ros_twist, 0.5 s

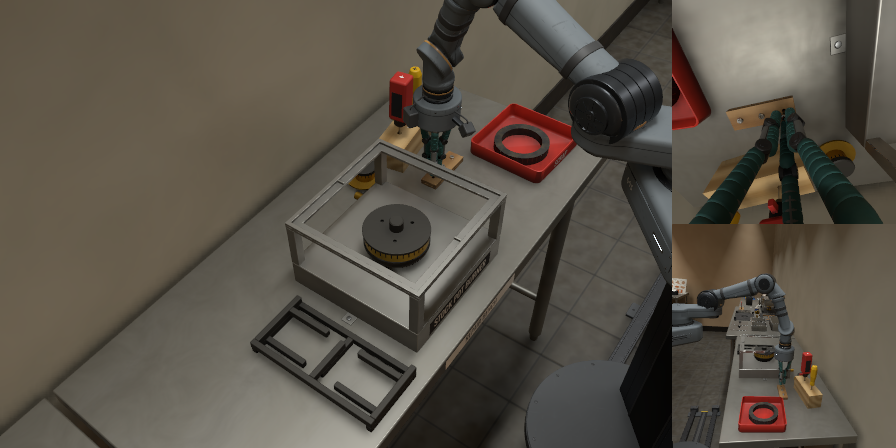R 428 -376 45, 1 -1 -100, 18 98 -1, 10. Base. Camera 609 791 1087, 3 -69 -72, -100 3 -7

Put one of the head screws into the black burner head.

twist: {linear: {x: -0.003, y: 0.002, z: 0.038}, angular: {x: 0.00, y: 0.00, z: 0.00}}
gripper: {position: 0.000}
cmd_vel: {linear: {x: 0.000, y: 0.000}, angular: {z: 0.000}}
